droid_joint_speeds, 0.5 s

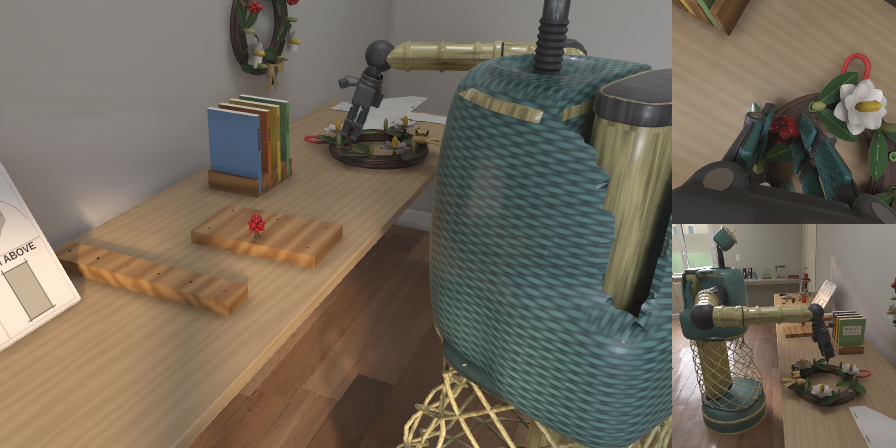R joints 99 61 79 93 95 68 -1, 842 -397 103, 27 18 -95, 53 -84 0, 33. Torso joints 558. Base. Camera -457 965 684, 64 -64 -43, -70 -71 2

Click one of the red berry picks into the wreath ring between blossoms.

[-0.06, 0.00, -0.04, 0.00, -0.04, -0.09, 0.00, 0.79, 0.000, 0.000, 0.000, 0.000]
